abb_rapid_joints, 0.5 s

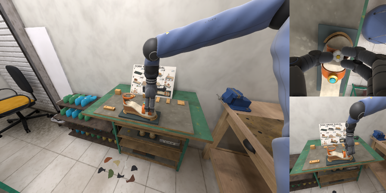R joints 134 32 -120 121 -68 29 15, 637 -140 95, 0 -2 -100, -93 36 -1, 15, tips 0 -21 158, 15 16 159, -15 17 160. Torso joints 514. Base. Head -9 30. Camera 144 -19 475, 86 -14 -50, -16 -99 0
MoveAbsJ [134.2,32.0,-120.4,120.8,-68.4,28.6,15.1], vmax, fine, tool0;
g_MoveTo 15.1;
Set_thumb [0.0,-21.0,157.8];
Set_index [15.2,16.2,159.3];
Set_middle [-15.2,17.0,159.5];
Set_torso [513.7];
Set_base [0.0,0.0,0.0];
Set_head [-9.4,29.7];

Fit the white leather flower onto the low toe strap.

MoveAbsJ [135.8,31.8,-120.4,120.4,-68.7,30.3,14.7], vmax, fine, tool0;
g_MoveTo 33.1;
Set_thumb [0.0,-28.2,158.8];
Set_index [15.2,26.5,159.8];
Set_middle [-15.2,26.8,159.7];
Set_base [0.0,0.1,0.0];
Set_head [-9.3,29.8];
